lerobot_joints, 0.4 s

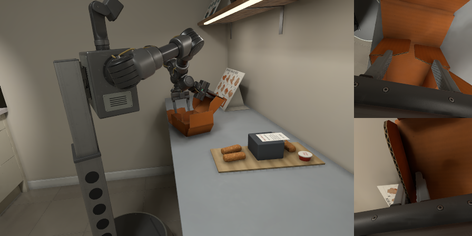R joints 107 -13 -129 93 -72 -41 119, 649 -18 177, 87 -9 -49, -49 6 -87, 12. L joints 97 24 -112 105 -59 5 71, 498 124 85, -2 -20 -98, 99 -15 1, 78. Torso joints 781. Base. Camera -137 -1092 490, 42 85 -31, 88 -46 -8
{"right_j1.pos": 107.0, "right_j2.pos": -12.9, "right_j3.pos": -128.8, "right_j4.pos": 93.2, "right_j5.pos": -72.1, "right_j6.pos": -41.2, "right_j7.pos": 118.9, "right_grip.pos": 11, "left_j1.pos": 97.5, "left_j2.pos": 24.0, "left_j3.pos": -111.6, "left_j4.pos": 104.6, "left_j5.pos": -59.4, "left_j6.pos": 5.2, "left_j7.pos": 71.4, "left_grip.pos": 71, "t1.pos": 781.3, "forward.pos": 0.0, "left.pos": 0.0, "turn_left.pos": 0.0}

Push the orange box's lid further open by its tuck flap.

{"right_j1.pos": 107.0, "right_j2.pos": -12.8, "right_j3.pos": -128.7, "right_j4.pos": 92.9, "right_j5.pos": -71.9, "right_j6.pos": -41.0, "right_j7.pos": 118.5, "right_grip.pos": 11, "left_j1.pos": 97.4, "left_j2.pos": 24.0, "left_j3.pos": -111.6, "left_j4.pos": 104.5, "left_j5.pos": -59.5, "left_j6.pos": 5.2, "left_j7.pos": 71.3, "left_grip.pos": 71, "t1.pos": 780.9, "forward.pos": 0.0, "left.pos": 0.0, "turn_left.pos": 0.0}
